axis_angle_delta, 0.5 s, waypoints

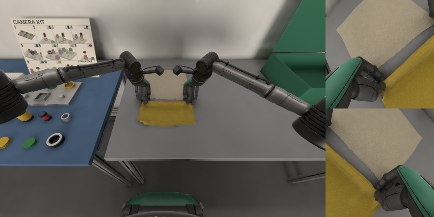R 549 -122 24, -40 0 -92, 91 15 -39, 0, tips 17 46 121, 21 59 125, 4 54 124, -12 52 122, -27 54 109. L 551 84 24, -38 1 -92, -91 15 38, 0, tips 18 -47 122, 23 -59 126, 4 -52 124, -13 -49 122, -27 -52 110. Base. Head 0 43. Camera 143 0 475, 63 0 -78, 0 -100 0

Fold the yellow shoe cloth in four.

right position: 0.5 0.0 -0.3; rotation: -0.23 -0.96 0.15 0.1; thumb: 0.0 0.9 -0.4; index: -0.1 -1.0 -0.4; middle: 0.0 -0.3 -0.1; ring: 0.0 0.1 0.0; little: 0.0 0.1 0.0
left position: 0.5 0.0 -0.2; rotation: 0.16 -0.83 0.53 0.1; thumb: 0.1 -2.0 -1.0; index: -0.3 1.8 -0.7; middle: 0.0 0.4 -0.2; ring: 0.0 0.0 0.0; little: 0.0 -0.1 0.0
head: 0.1 0.0
